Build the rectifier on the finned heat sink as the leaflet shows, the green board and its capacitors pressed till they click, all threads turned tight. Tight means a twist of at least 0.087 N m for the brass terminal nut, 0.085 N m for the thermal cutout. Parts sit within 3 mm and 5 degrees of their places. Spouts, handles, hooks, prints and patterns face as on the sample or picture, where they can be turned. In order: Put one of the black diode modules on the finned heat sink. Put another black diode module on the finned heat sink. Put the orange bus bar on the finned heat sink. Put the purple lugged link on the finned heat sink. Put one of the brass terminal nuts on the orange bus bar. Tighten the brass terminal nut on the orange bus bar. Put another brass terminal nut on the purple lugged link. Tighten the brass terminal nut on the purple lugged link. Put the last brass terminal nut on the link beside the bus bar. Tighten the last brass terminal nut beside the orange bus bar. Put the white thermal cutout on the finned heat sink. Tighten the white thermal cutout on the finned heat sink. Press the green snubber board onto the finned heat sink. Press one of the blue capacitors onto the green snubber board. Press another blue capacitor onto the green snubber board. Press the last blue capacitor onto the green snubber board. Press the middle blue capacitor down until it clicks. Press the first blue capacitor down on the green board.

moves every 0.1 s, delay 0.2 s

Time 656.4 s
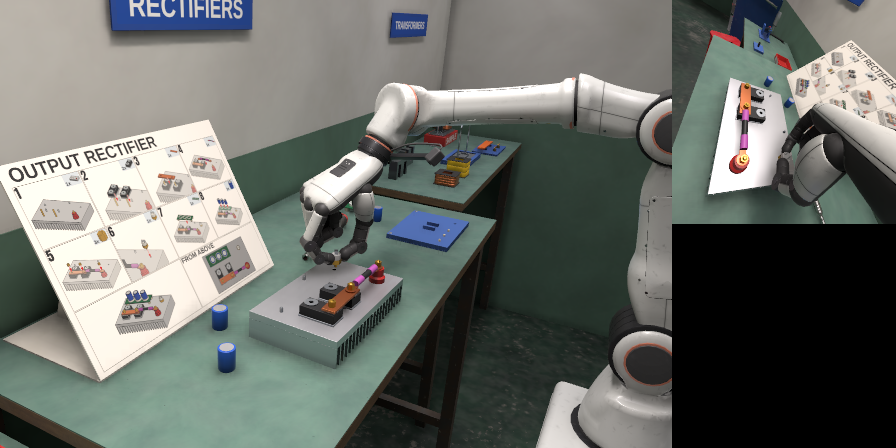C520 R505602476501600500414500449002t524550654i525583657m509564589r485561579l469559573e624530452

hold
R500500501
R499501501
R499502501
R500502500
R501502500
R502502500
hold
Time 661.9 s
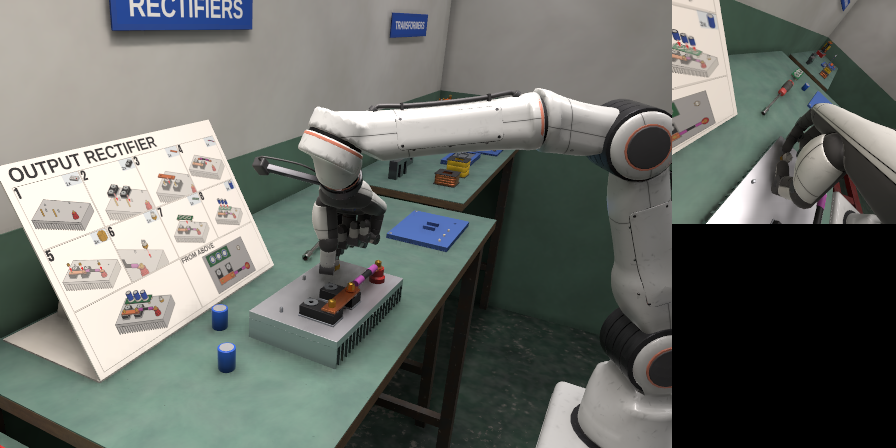C520 R504605476500600500524500597007t524546655i525586657m509563595r485560583l469557576e605534446

R502499501500474500500m500500503r500499506l500501504
R502498501500466500500m500500503r500501505l501500503
R502498501500461501500r500500503
R501498501500458501500m500500503r500500502
R501499501500458501500
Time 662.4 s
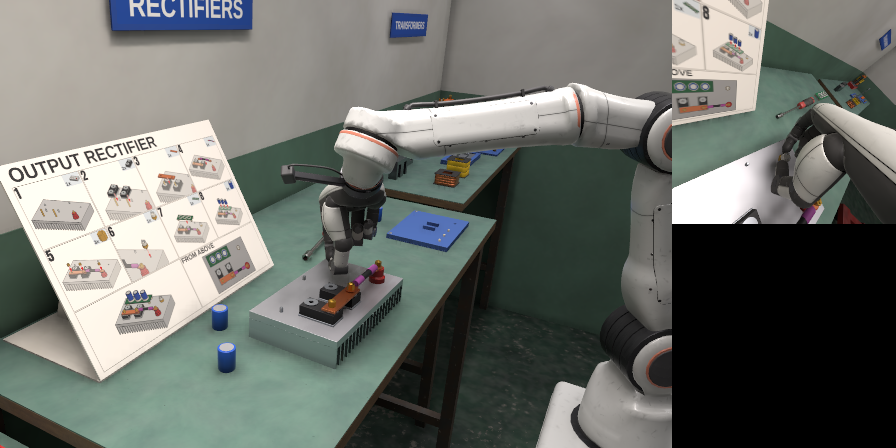C520 R505604476501600500481501598007t524547655i525587657m509563602r486557593l470555584e617531447

R501498501500462502500m500499502
R501498501500466502500
R501498500500471502500
R501499501499475501500m500500501
R501499501499477501500
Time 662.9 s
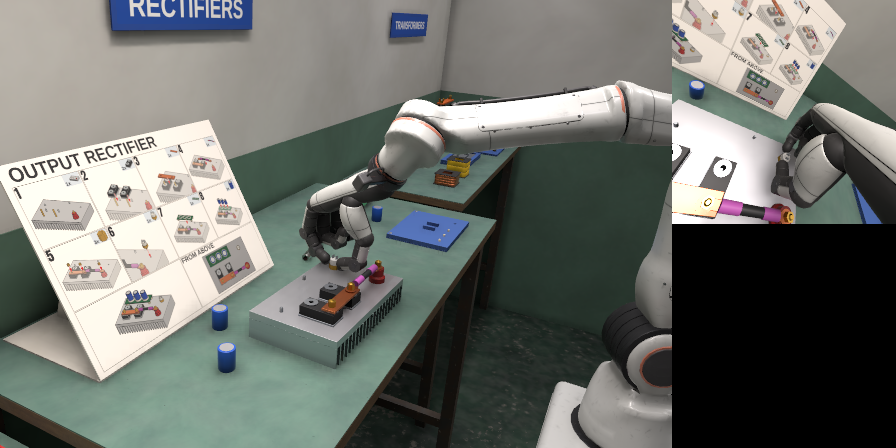C520 R505604476502600500422501562006t524547655i525587657m509562605r486557594l470555584e635529447

R500498501500479501500
R501498501500480501500
R501499501499481501500
R500499501499481501500
R500499501499481501500
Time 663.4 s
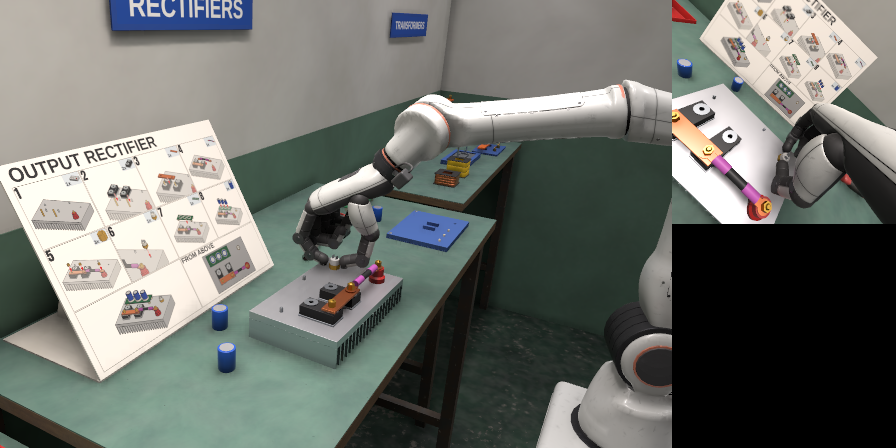C520 R505604476501600501403501526006t524547655i525587657m509562606r486557594l470555584e638529446

R501500500499481500500
R501500500499480500500t500498500i499502500
R500500500499480500500
R500499501499479500500
R500500501500479500500
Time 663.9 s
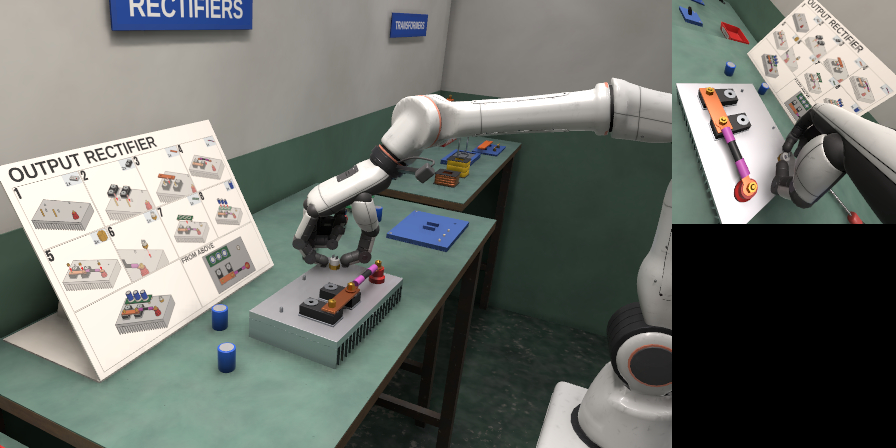C520 R505604476500600500401500489007t524546655i525588657m509562606r486557594l470555584e634529447

R500499500500480500500
R501499500499485499500
R501499500499490499500
R501500501499495500500
hold
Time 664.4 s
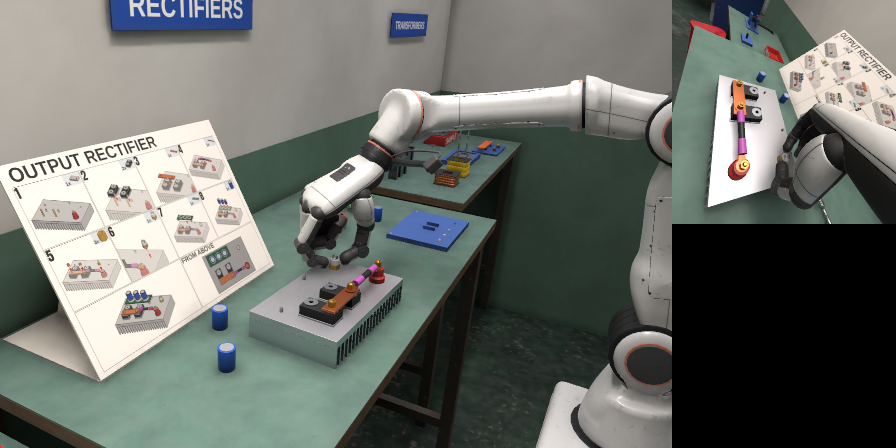C520 R504604476500600501410500457009t524545655i525588657m509562606r486557594l470555584e626529451

hold
hold
hold
R501500499500499500500t500504500i500497500
R501500499500498500500t501506500i501495500
R501500499500499500500i501495500
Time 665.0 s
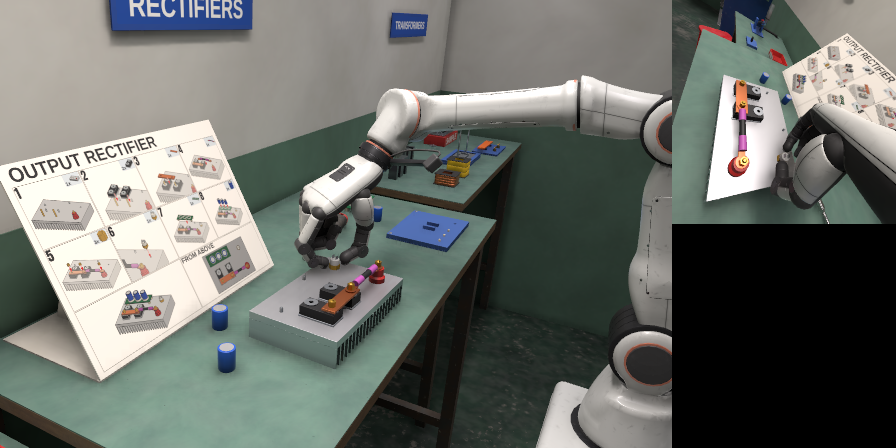C520 R504604476500600500411500454009t524545655i525588657m509562606r486557594l470555584e625530452

R501499500500502500500t500499500i500495500
R501499500500506500500i500495500
R501500500500509500500i500499500
R501500501500514500500t501503498i501497498m500500499r500500499
R501500501500519500500t501507497i501494496m500499495r500500496l501501497
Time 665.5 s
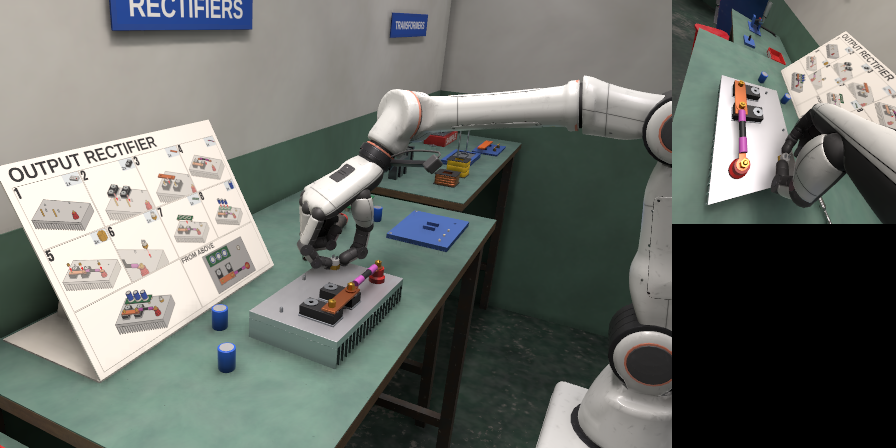C520 R504604476500600500409500458003t524547655i525582657m509562606r486557594l470555584e625530451

R501499500501522501500t501509497i501492496l501501496
R502498500501522501500t501508497m500500495r500500496
R502498500501523501500t501509497i502492496m500500495r500500496l501501496
R502499500501522500500i502491496r500500496
R501499500501521500500m500500496r500501496l500501497
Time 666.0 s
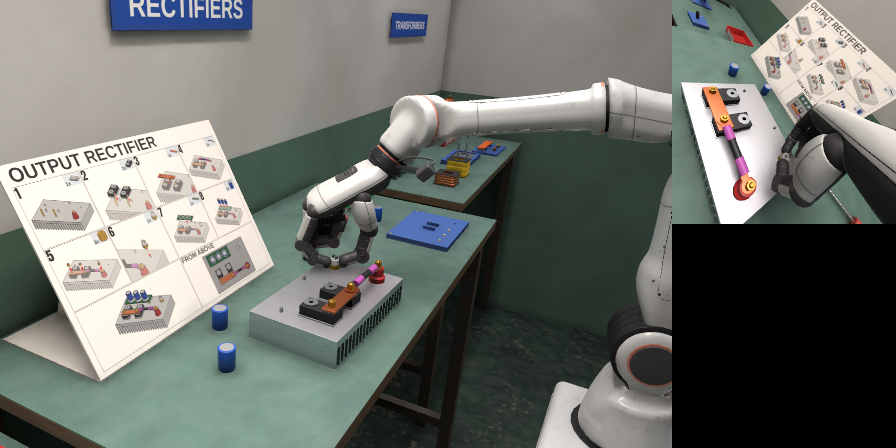C520 R505604476500600499400500494001t524549654i526582657m509561600r486557589l470556580e633529448

R501499500500520500500m500500496r500501496l500501497
R501499500500520500500
R501499500501521500500m500500496r499501496l500501497
R502499500501522500500
R501499500500523500500m500501497r499501497l500501498
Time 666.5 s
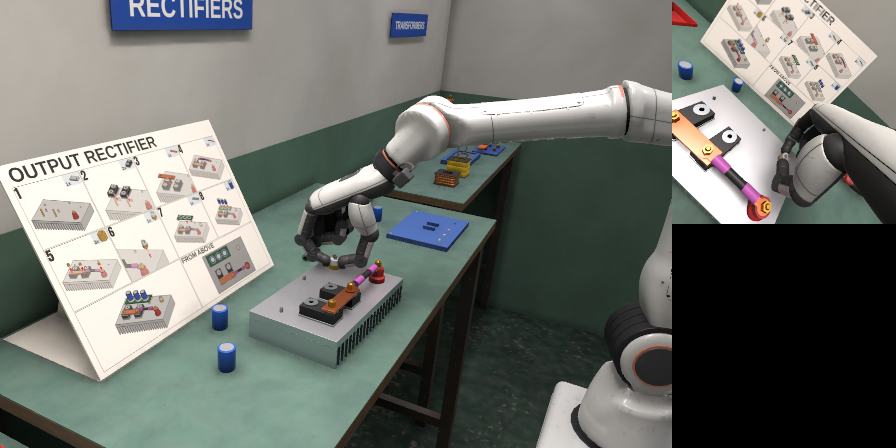C520 R505604476500600499405500533001t524549654i526582657m509561593r486558583l470558575e638529446

R501499500500526499500
R501499499501530499500m500502499r500502499
R501499499501535499500
R501499499500539499500
R501499499500542499500i501491495m500501499r500502499l500500499
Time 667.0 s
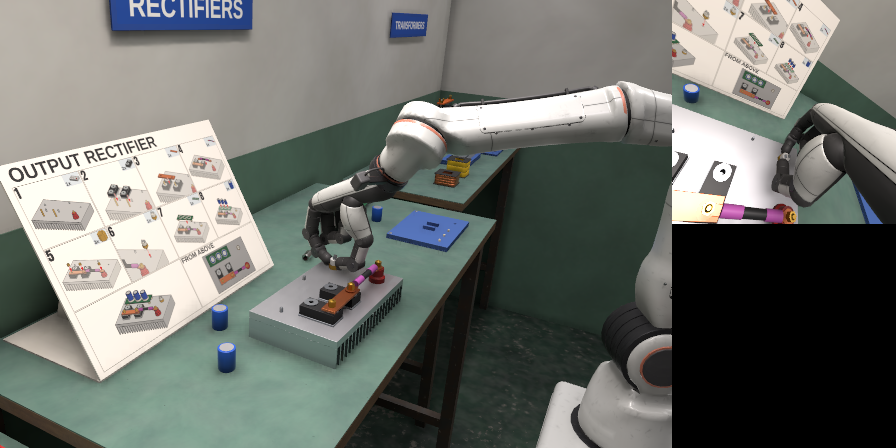C520 R505604476500600499433500574001t524550654i526582657m509563590r486559580l469559573e635529447

R501499499500543499500
R500499499500540499500
R500499499500534499500
R500499499499526499500
R500499499499518499500
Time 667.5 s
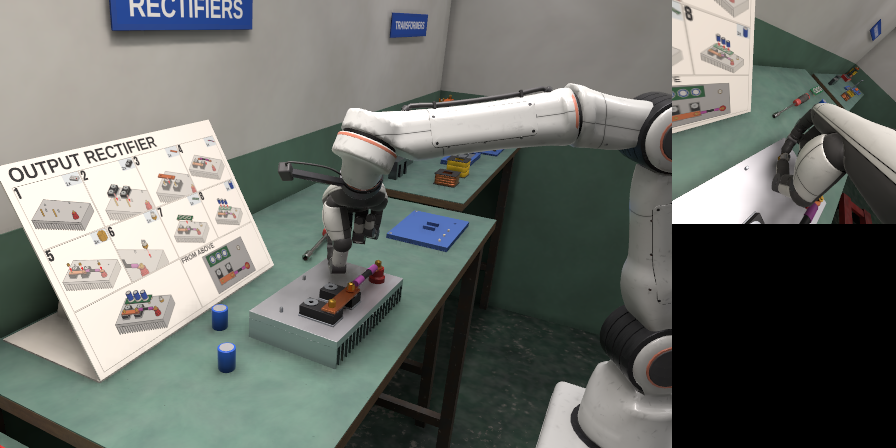C520 R505604476499600500502500600002t524550655i525582657m509564589r486561579l469559572e616531446

R500499499499510499500
hold
hold
Rt501505497i501493496
Rt500502499i500497499
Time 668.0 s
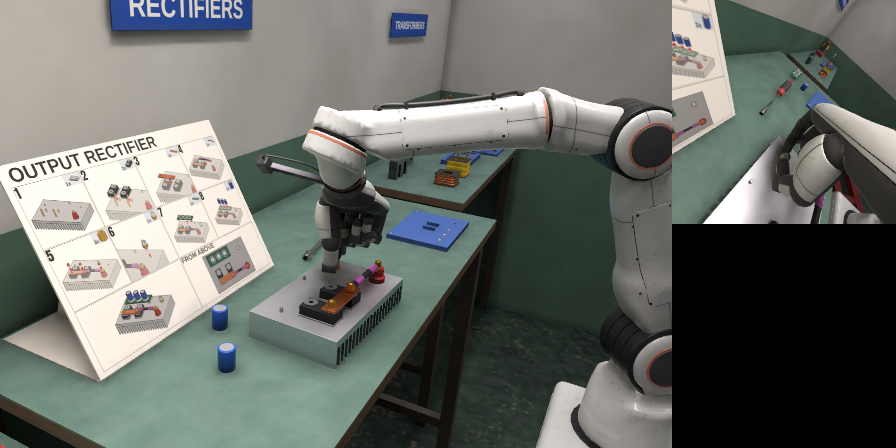C520 R505604476499600500525500597002t524550654i525582657m509564589r486561579l469559572e606534446

Rt500499500i500501500
Rt500498500i500501500
R501500500t500498500i500502500
Rt500497500i500502500
Rt500498500i500502500
Rt500499500
Ri500501499m500498507r500500504l500499502
R502498500500498500500t501500500m500499508r500497508l501497508
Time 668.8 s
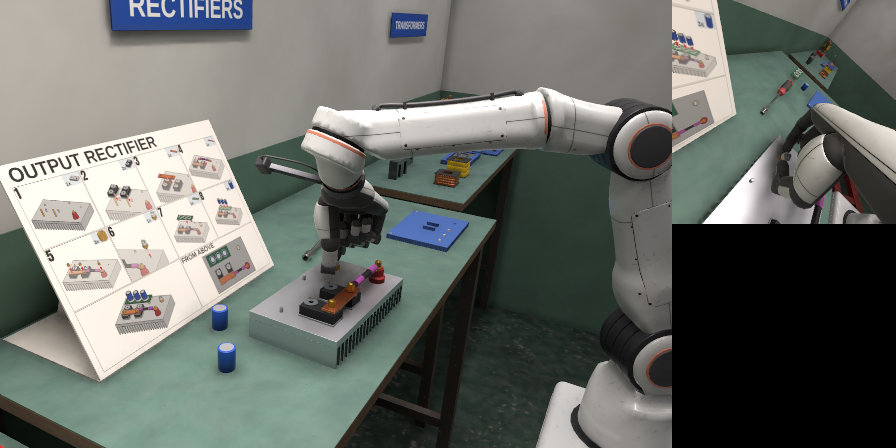C520 R505605475499600500525500597007t524547654i525586658m509564589r486561579l469559572e606534446

R502498501500495500500m500499508r500498505l501498506
R501498501500485500500m499500508r500497508l502497505
R501499501500475500500m499499508r500498507l501498504
R502499501500466500500m500500503
R502499501500461500500m500500503l500500503
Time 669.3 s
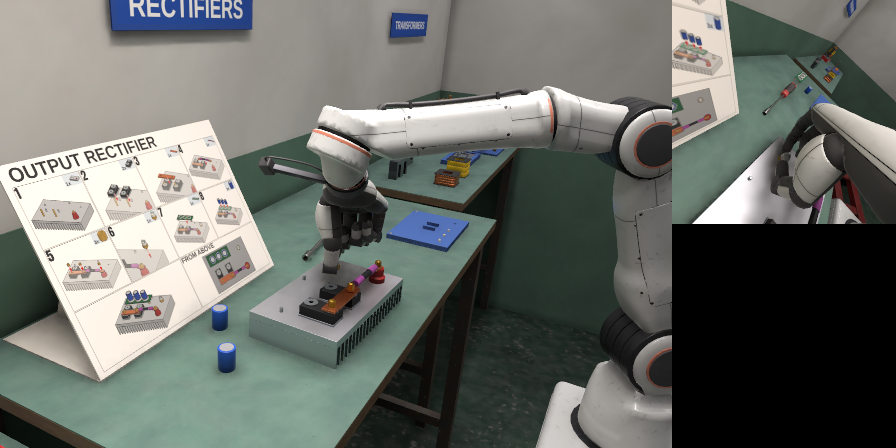C520 R505605475500600500515500599007t524546654i525587657m509562599r486559587l469556579e609533446

R501498501500458501500r500500502
R501498500500458502500l500501502
R502498500500461502500m500500501
R501498501500466502500m500500501
R501498501500471501500
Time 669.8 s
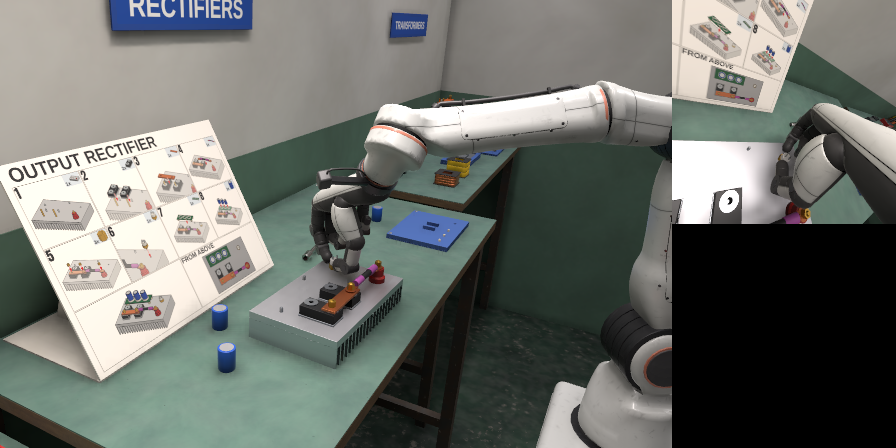C520 R505605476502600499446501584007t524546654i525587657m509562604r486557594l469555584e629529447

R501499501500474501500
R501499501500477502500
R500499501500479502500
R501499501499480501500
R501499501499481500500
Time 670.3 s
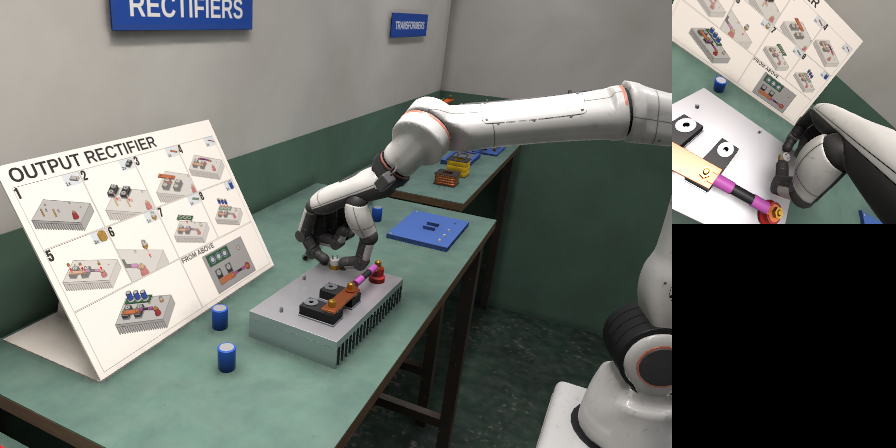C520 R505604476501600500410501544007t524546654i525587657m509561605r486557594l469555584e638529446

R500499501499482500500
R500499500499481501500
R500499500499481501500
R501499500500480500500t500498500i500501500
R501500500500479500500
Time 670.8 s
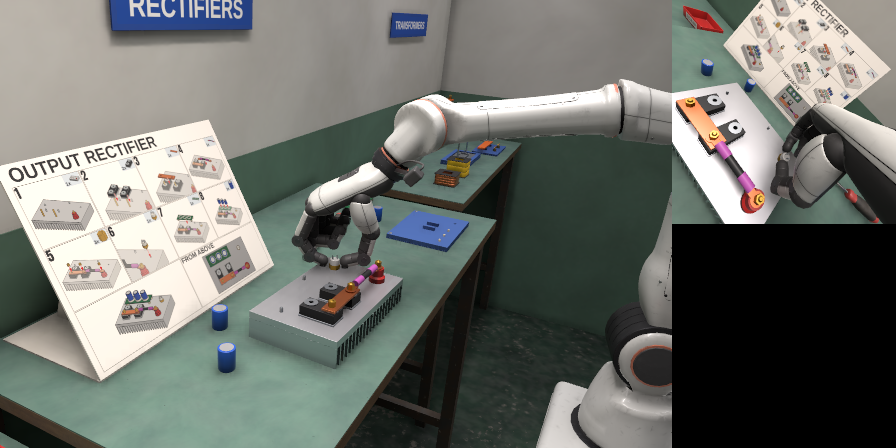C520 R505604476501600500400501510007t524546654i525587657m509561605r486557594l469555584e636529446

R500500501499479500500
R500500501499480500500
R500500501499481500500
R501499500499485500500
R501499500499489499500
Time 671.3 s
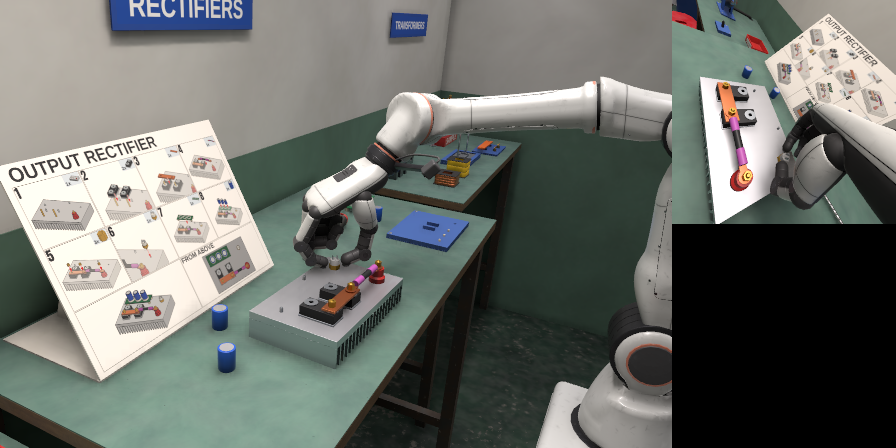C520 R504604476500600501404500472009t524545654i525588657m509562605r486557594l469555584e630529449

hold
R501500500500499500500
hold
hold
R501500501500499500500t500504500i500497500
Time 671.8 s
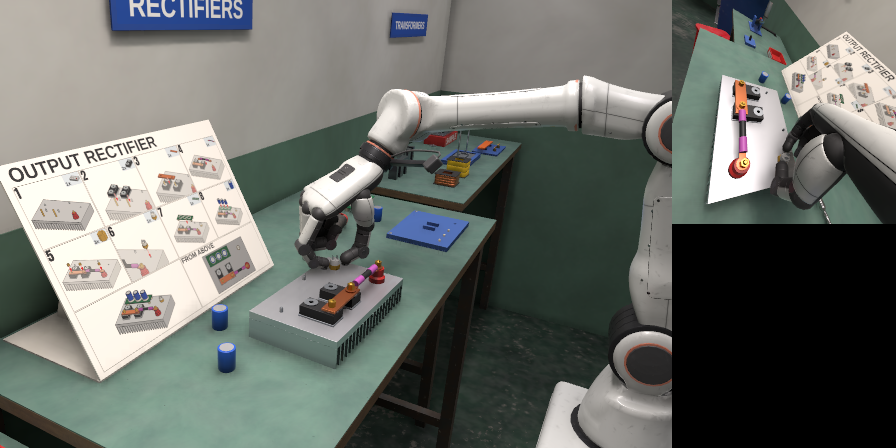C520 R504604476500600500410500456009t524545654i525588657m509562605r486557594l469555584e625530451

Rt500506500i500495500
R501500501i500495500
R501500500500502500500t500503500i500495500
R501500500500505500500t500497500i501494500
R501499500500509500500t500501499i500497498m500500499r500500499
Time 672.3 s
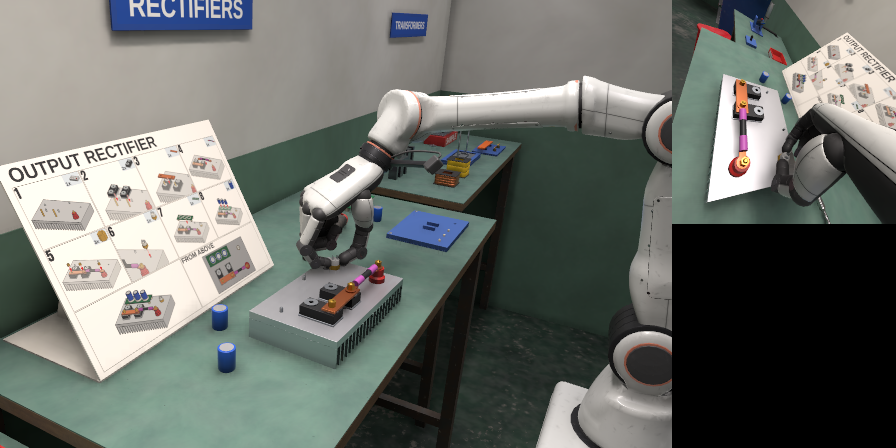C520 R505604476500600500411500455002t524549655i525584657m509562605r486557594l469555584e625530451

R501500500500514500500t501505497i501495496m500500496r500500496l501501497
R502500500500518500500t501508497i501492495m500500495l501501496
R502499500500521500500t501507497i501493496m500500495r500500496
R502499500500523501500t501508497i501491496m500500495r500500496l501501496
R502499500501523501500m500500496r500500496
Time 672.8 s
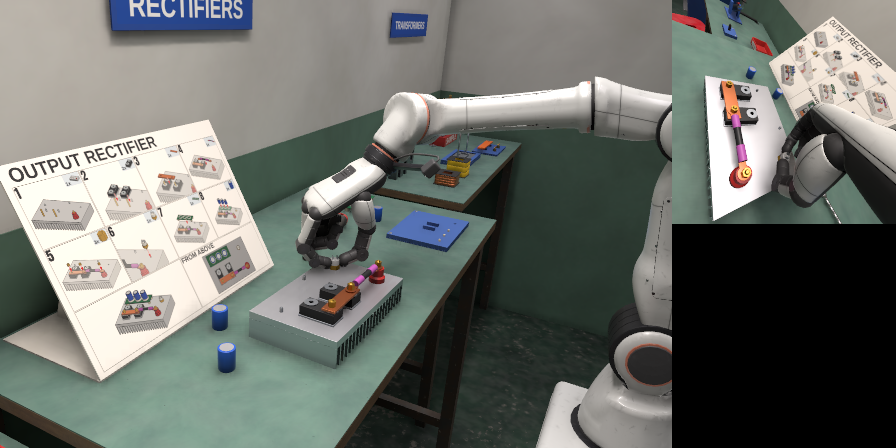C520 R505605476501600500403501474001t524549654i526582656m509562602r486557591l470556582e630529449

R501498500501522500500m500500496r500500496l501501497
R501499500501521500500i502491496m500500496r499501496l500501497
R501499500501520501500m500500496r499501496l500501497
R501499500500520500500m500500496r499501496l500501497
R502499500500521500500
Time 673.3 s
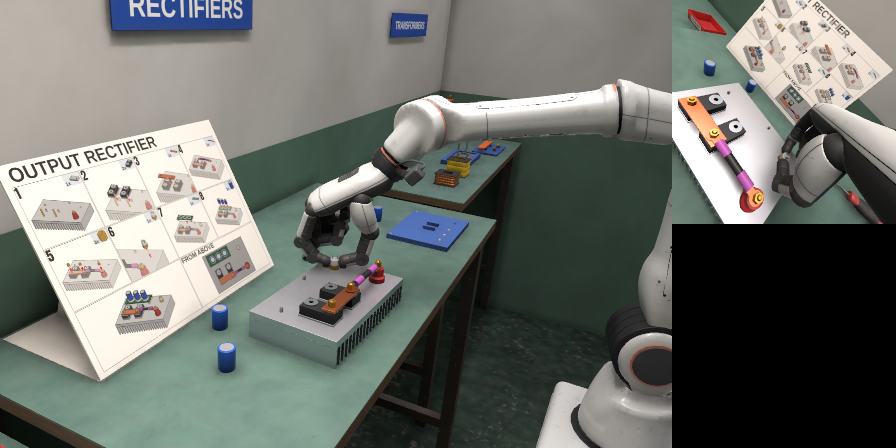C520 R505604476501600500401501515001t524549654i526582657m509562595r486557585l470558576e637529446

R502499500500522500500m500501497r500502498l500501498
R501499500501523500500
R501499500501526499500
R501499499500529499500m500501500r499502498
R501499499500535500500
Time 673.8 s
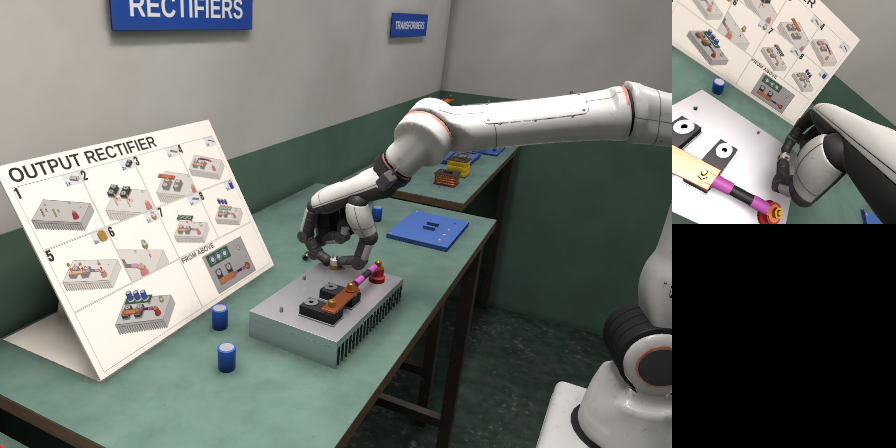C520 R505605476500600499415500553001t524549654i526582657m509563589r486559581l469559573e638529447

R501499499500540500500
R500499499500543499500
R500499499500543499500
R500499499500540499500
R500499499500534498500t502506498i501494497
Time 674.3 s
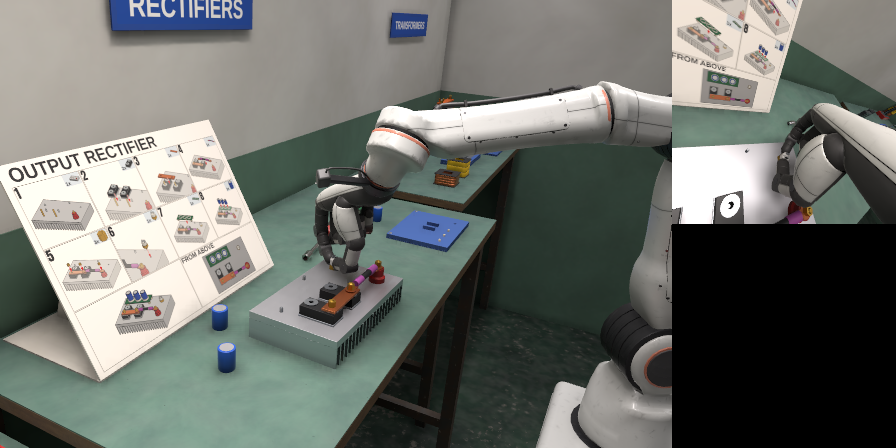C520 R505605476499600499466500594002t524550654i526582657m509564589r485561579l469560572e626529447

R500499499499526498500t500502499i500498499
R500499500499517499500t500499500i500501500
R500499500500503499500t500498500i500501500
R501500500500491499500t500497500i500502500
R502499500500480499500t500497500i500502500
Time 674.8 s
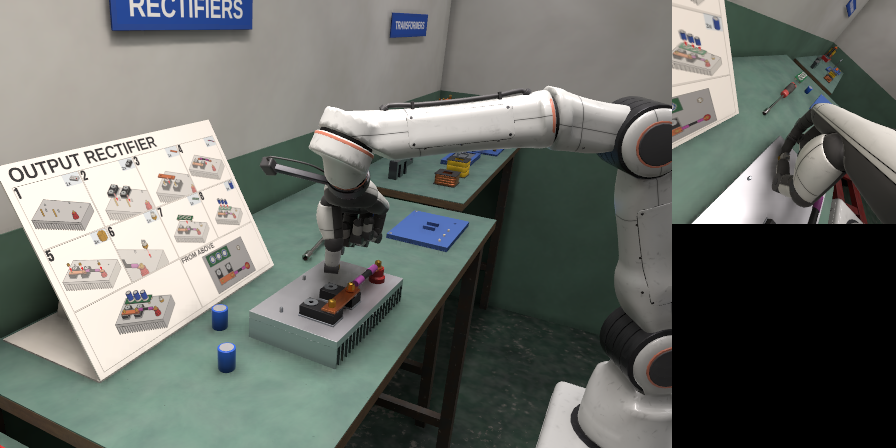C520 R505604476499600500521500598002t523549654i526583657m509564589r485561579l469560572e608533446

R502499501500471500500t500499500
R502499501500465500500i500502499m500499502r500499502l500499502
R502499501500461500500m500499507r500498506l501497504
R501498501500459501500t501500500m500498510r500498505l500499503
R501498501499459501500i499500500m500499510r500498509l501498506
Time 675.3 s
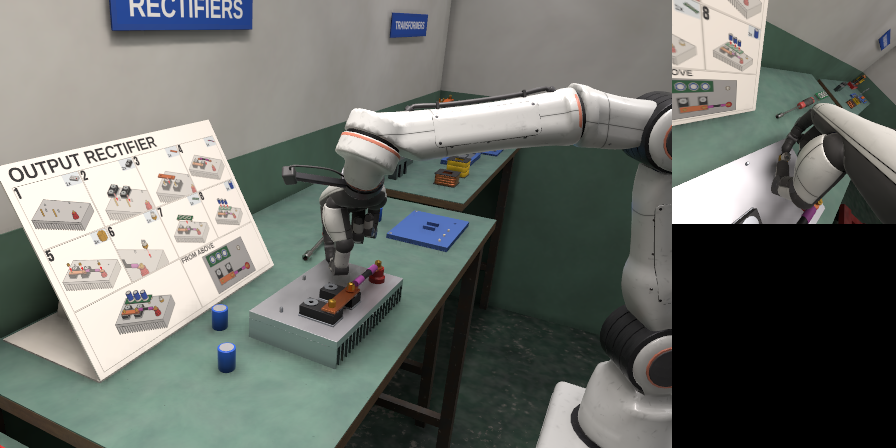C520 R505605476501600500481500598007t523547654i526586657m509563590r485560580l469559573e619530447

R501498501499463501500m500500508
R501498501500469502500r500499506l501500504
R502499500500473502500m500500503r500500503l501500502
R502499501499476501500r500500503l500500502
R501499501499478501500l500500502
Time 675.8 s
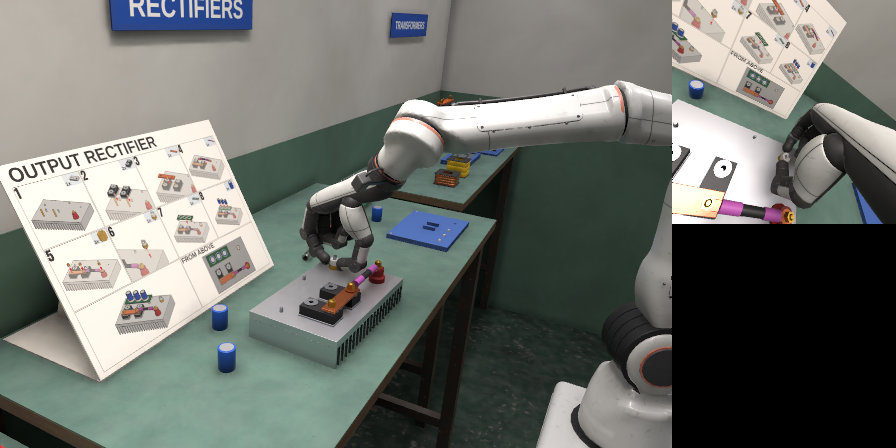C520 R505605476502600500422501563006t524546654i525587657m509562603r486557591l469556580e635529447

R500499501500480501500l500500502
R500499501500481501500
R501499500499481501500l501499501
R501499501499481501500l501499501
R500499501499481501500m499501501
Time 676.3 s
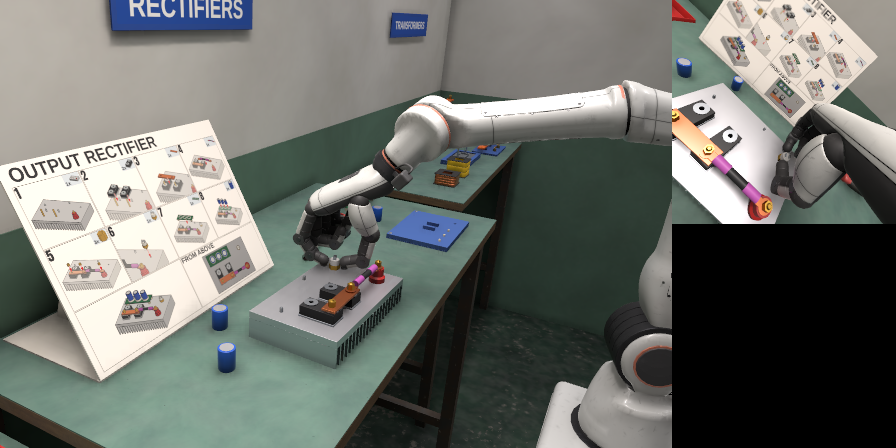C520 R505604476501600501403501526006t524546654i525587657m509561605r486557594l469556583e638529446

R500500500499480500500
R501500500499479500500t500498500i500502500
R501500501499478500500
R500499501499478500500
R500500500499479500500
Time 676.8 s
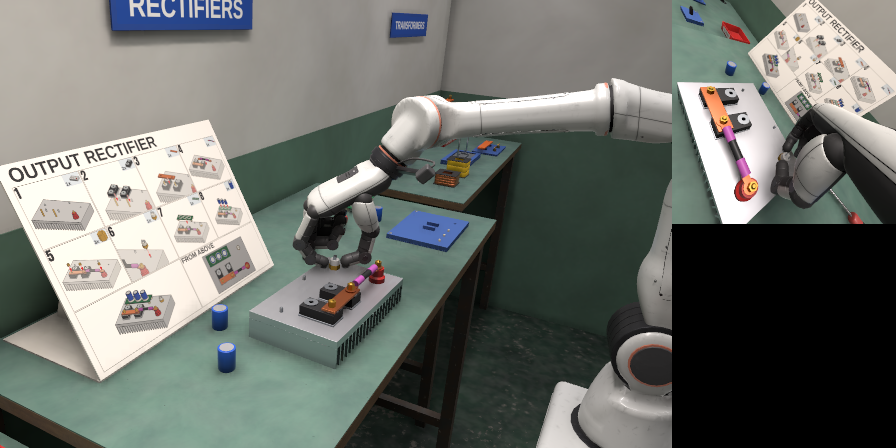C520 R505604476500600501401500489007t524546654i525587657m508562605r486557594l470555584e633529447

R501500500499480499500
R501500500500484499500
R501499501500489500500
R501499500499494500500
hold
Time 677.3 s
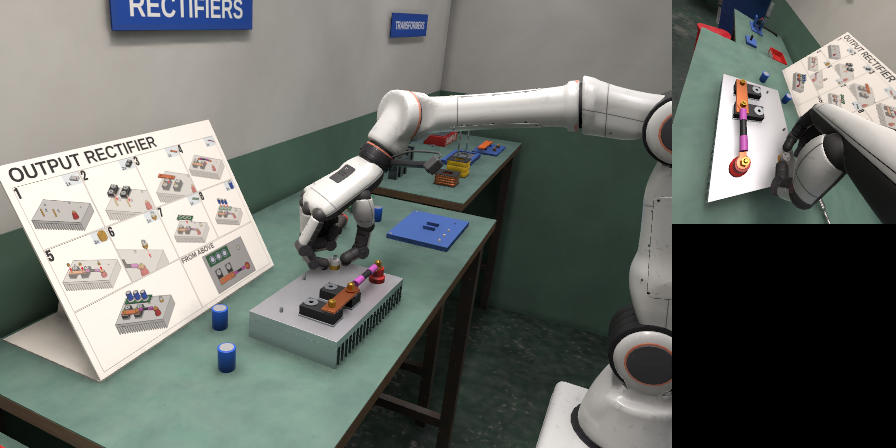C520 R505604476500600501412500453009t524545654i525589657m508562606r486557594l470555584e625530452

hold
hold
R501499500500499500500t500504500i500497500
R500499500t500506500i500495500
R500499500500500500500i500495500
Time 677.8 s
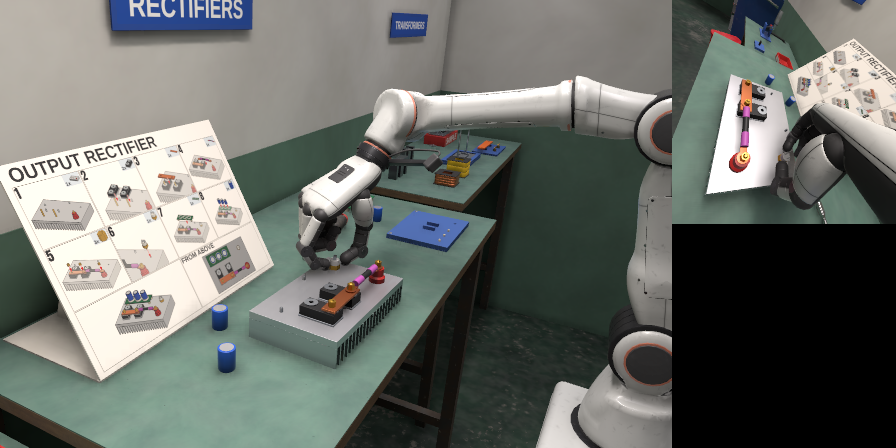C520 R505604476500600500414500448009t524545654i525589657m508562606r486557594l470555584e623530453

R501499499500502500500t500499501i500495500
R501499499500505500500t500497500i501494500
R501499500500509500500i501494500
R501500500500514500500t500501499i500499499
R501500500500518500500t500505498i500497497m500500498r500500498l500500499
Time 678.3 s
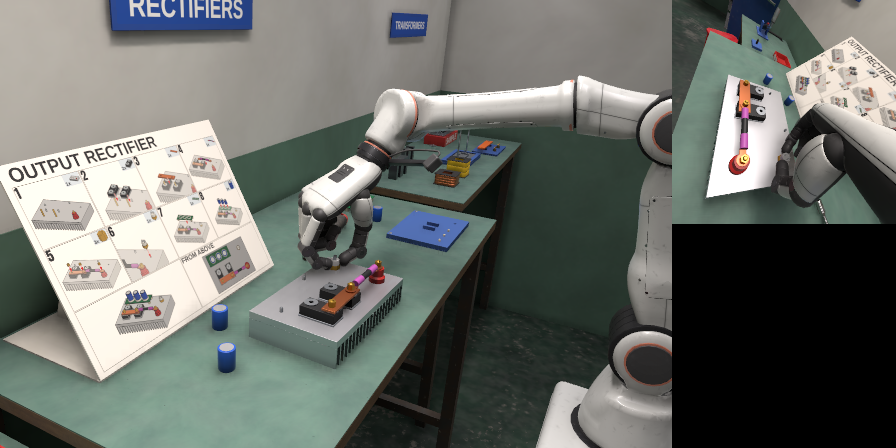C520 R504604476500600500412500452004t524547655i526582658m508562605r486557594l470555584e624530452

R502500501500522501500t501508497i501494496m501500495r500500496l501500496
R502499501501523501500t501509497i501492496r500500496l501501496
R502499500501522500500m500500495r500500496l501501496
R502499500501521500500t501508497i502491496m500500496r500500496l501501496
R502499500501520501500m500500496r500501496
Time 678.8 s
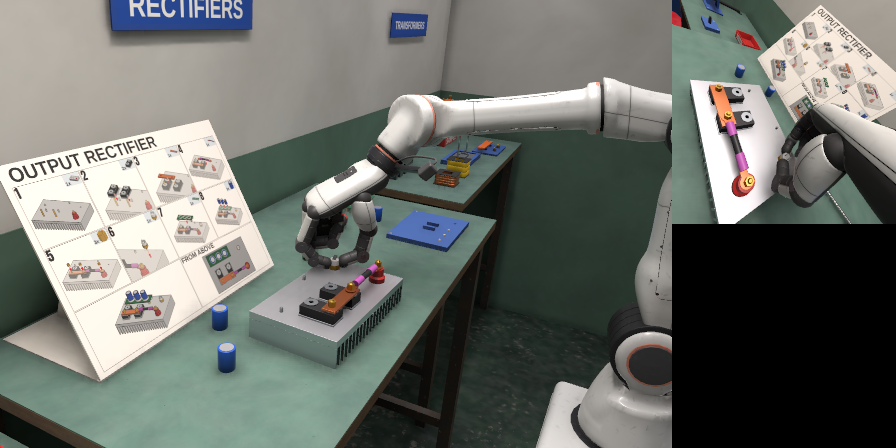C520 R504605476501600499401501487001t524549654i526582657m509562601r486557590l470556581e631529448

R501499500501519501500m500500496r500501496l500501497
R501499500500519500500m500500496r500501496l500501497
R501499500500519500500m500500496r500501496l500501497
R501499500501519500500m500500496r500501496l500501497
R502499500501520500500
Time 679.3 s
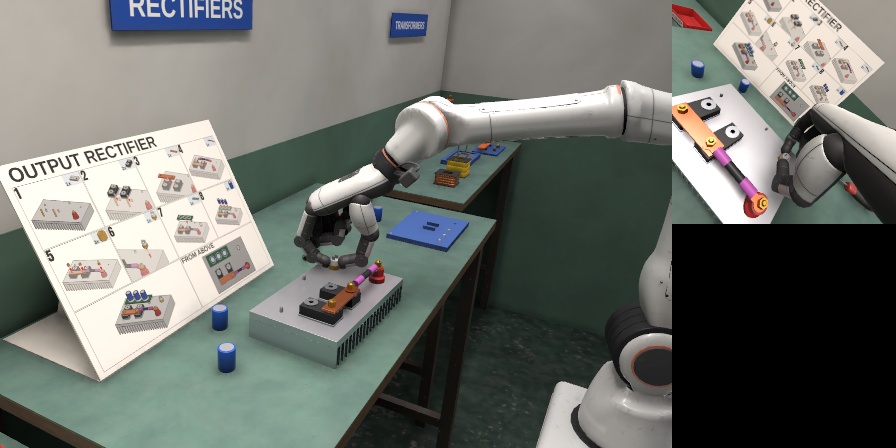C520 R505605476500600499403500524001t524549654i526581657m509562594r486558584l470558575e637529446

R502499499500521499500m500501497r499502498l500501498
R501499499500523499500
R501499499500526500500
R501499499501530500500m500501500r500502499
R501499499501535499500
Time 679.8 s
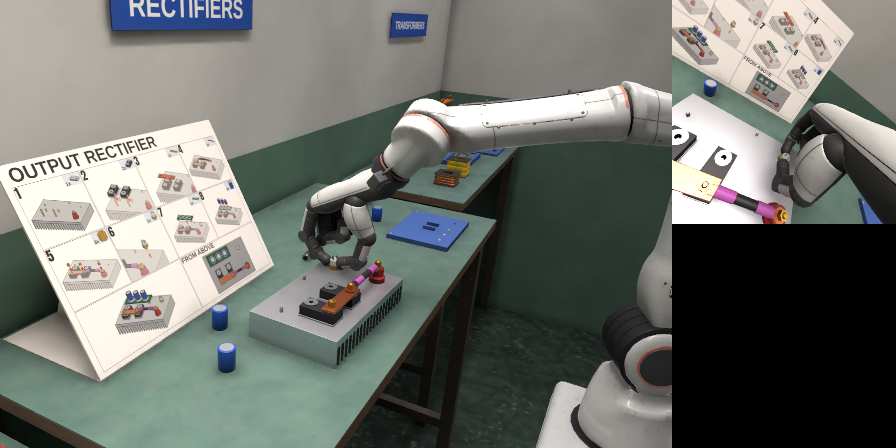C520 R505605476500600499420500560002t524549654i526582657m509563589r486560580l469559572e637529447

R501499499500539499500
R501499499500541499500
R501499499500541499500
R500499499500538499500
R500499498499531499500t501506498i501493496
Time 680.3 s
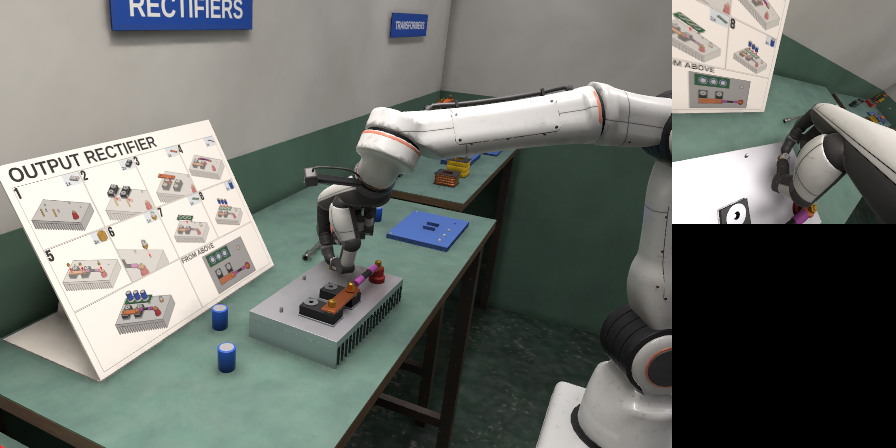C520 R505605476499600500477500597002t524549654i526582657m509564589r486561579l469559572e624530447

R500499498499524499500t500502499i500497499
R500499499499516499500t500499500i500500499
R500499499500503499500t500498500i500501500
R501500500500490499500t500497500i500501499
R502499500500479499500t500497500i500502500
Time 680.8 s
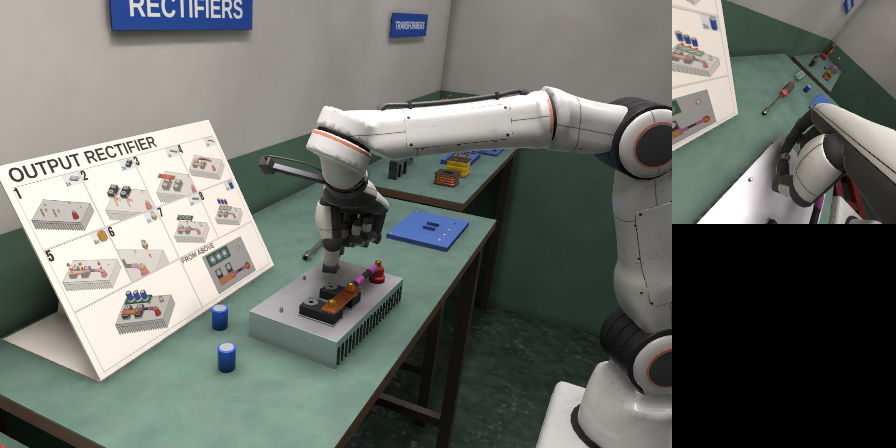C520 R505604475499600500522500598003t524549654i526583658m509564589r486561579l469559572e607533446

R502499501500472499500i500502500
R502499501500465500500t501500500
R501499501500460501500i500502500m500499502r500499502l500499502
R502498501500459501500m500499507r500500504
R502498501500460501500i499500499m500498510r500499506l501497507
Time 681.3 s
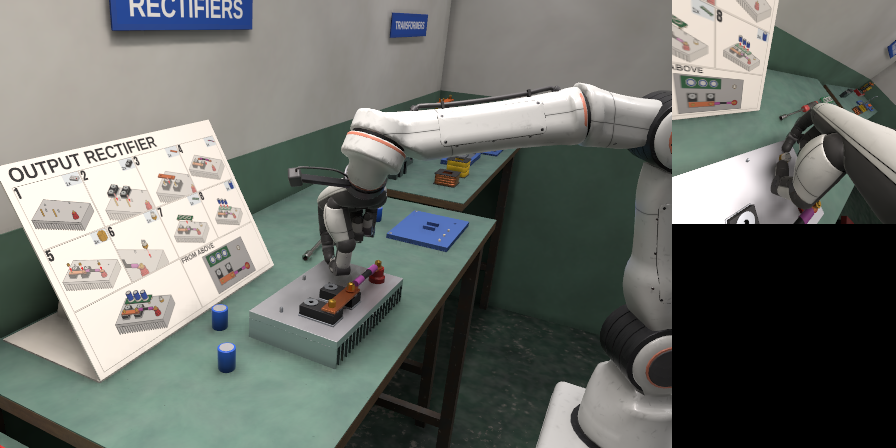C520 R505605475501600500473501596007t524546654i526586658m509564589r486561579l469559572e619530447

R502498501500463501500m500498510r500498504l501499504
R501498501500468502500m500500508r500495506l501498507
R501499501499473502500m500500503r500497506l501499506
R501499501499476501500m499500503r500498505l501499506
R501499501500479501500m499500503r500500503
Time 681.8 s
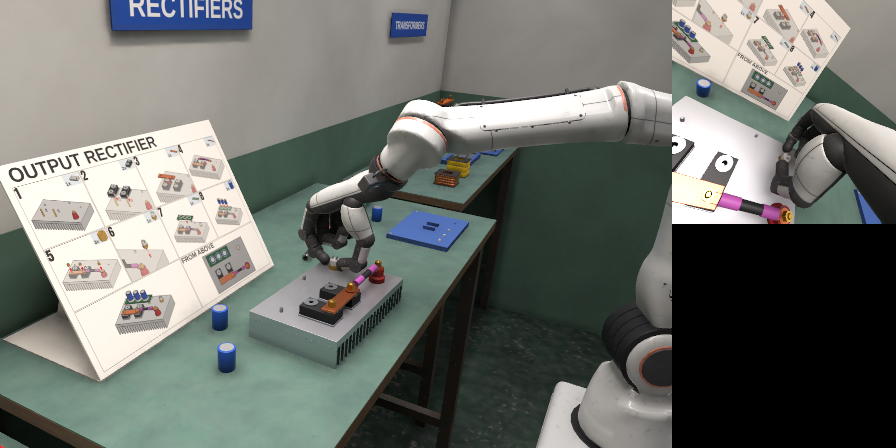C520 R505605475501600500418501558006t525547654i525587657m509561603r486557588l469556580e636529447

R501499501500480501500r500501502
R501499501499481501500m500501501r500501502
R500499501499481501500
R500500501499481500500
R501500501499480500500
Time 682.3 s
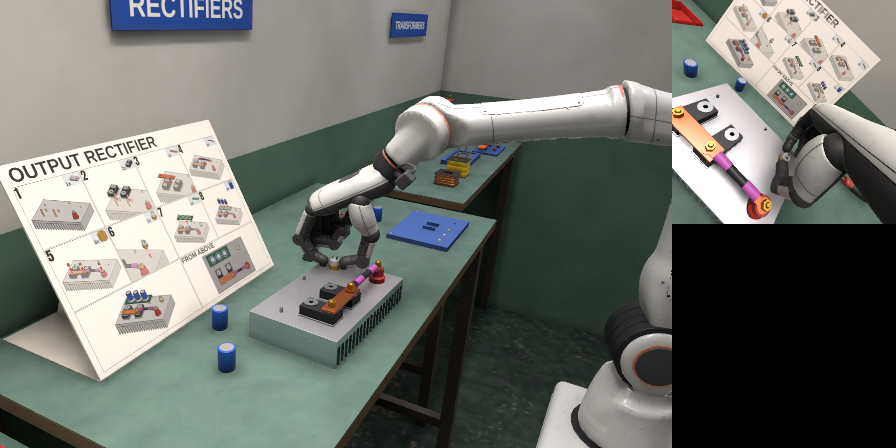C520 R505604476500600500403500523006t525547654i525587657m509561605r486557593l470555585e638529446

R501499501499480500500
R501499500500480500500t500498501i500502500
R500499500499478500500
R500499500499477500500t500498500i500501500
R500500501499478500500
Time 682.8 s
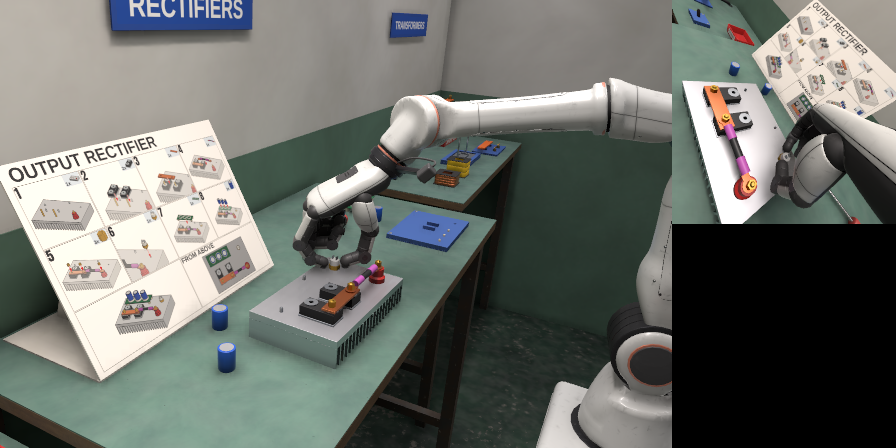C520 R505604476500600501401501485007t525546655i525588657m509562605r486557594l470555585e633529448

R501500501499480500500
R501500500499484500500
R501500500499490499500
R501500500500495499500
hold
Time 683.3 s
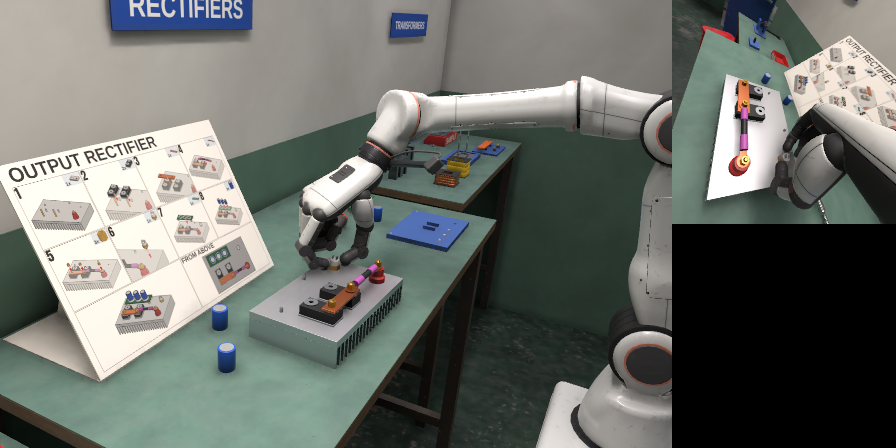C520 R504604476500600500413500451009t525545655i525589657m509562605r486557594l470555585e625530452

R501499500
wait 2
R501499501500499500500t499506500i500495500
R501498501
Rt500505500i501494500
R501499500500501500500t501498500i501494500
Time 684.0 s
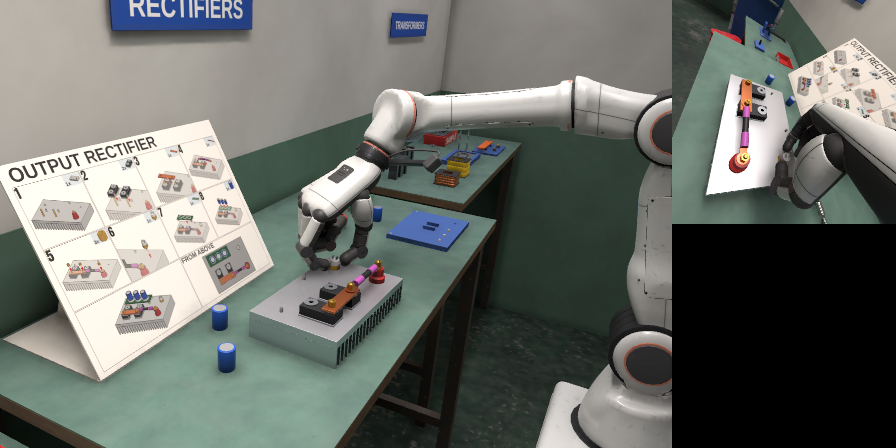C520 R504604476500600500415501448007t524546655i525588657m509562605r486557594l470555585e623530453

R500499500500505500500i500494500
R501499500500509500500t500501499i500498498
R502500500500514500500t501506497i501496496m500500496r500501497l500500497
R502500501500518501500t501509496i502493495r500500496l501500496
R502499500500522501500m500500495r500500496l501501496
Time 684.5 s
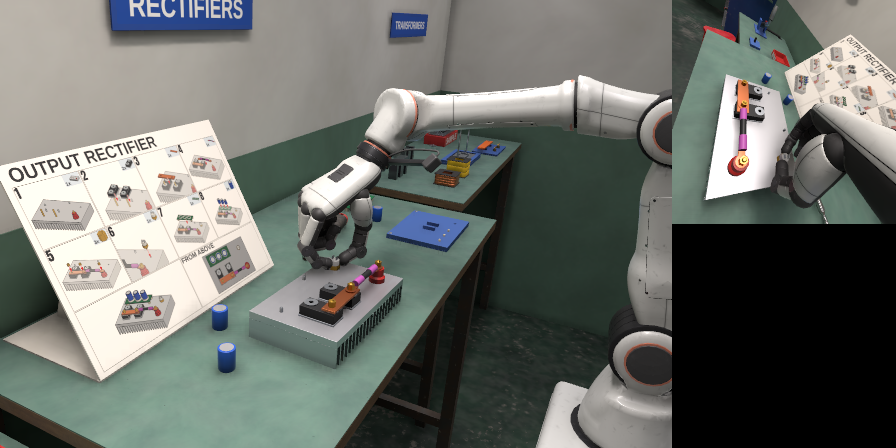C520 R504604476501600500411501454003t525547655i526582658m509562605r486557594l470555585e624530452

R502499500500523501500t501508497i501492496m500500495r500500496l501501496
R501499500500522501500r500500496l501501496
R501498500501521500500m500500496r500501496
R501498500501520500500m500500496r499501496l500501497
R501499500501520500500
